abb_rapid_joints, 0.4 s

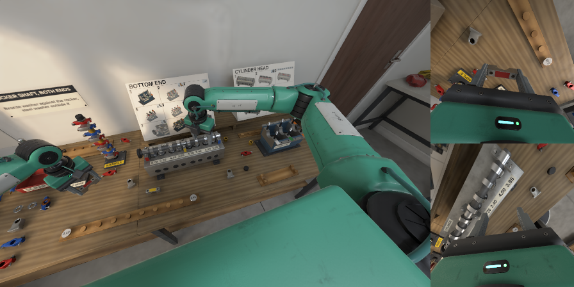R joints 83 33 -86 106 -99 95 116, 557 -114 1008, 4 -7 -100, -69 -72 2, 66. L joints 67 65 -78 108 79 -84 82, 532 369 935, 0 -1 -100, -64 77 -1, 63. Torso joints 689. Base. Camera 129 -24 1477, 62 -22 -76, -33 -94 0
T_ROB_R: MoveAbsJ [83.3,32.6,-86.3,105.7,-99.0,94.5,116.5], vmax, fine, tool0;
T_ROB_R: g_MoveTo 65.7;
T_ROB_L: MoveAbsJ [67.5,65.2,-77.9,108.3,78.7,-84.4,82.2], vmax, fine, tool0;
T_ROB_L: g_MoveTo 63.3;
Set_torso [689.2];
Set_base [0.0,0.0,0.0];

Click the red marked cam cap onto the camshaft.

T_ROB_R: MoveAbsJ [83.2,40.6,-86.2,112.8,-98.0,93.2,98.9], vmax, fine, tool0;
T_ROB_R: g_MoveTo 70.7;
T_ROB_L: MoveAbsJ [70.5,54.5,-77.4,105.6,78.1,-89.2,105.9], vmax, fine, tool0;
T_ROB_L: g_MoveTo 53.3;
Set_torso [690.3];
Set_base [-0.1,0.0,0.0];
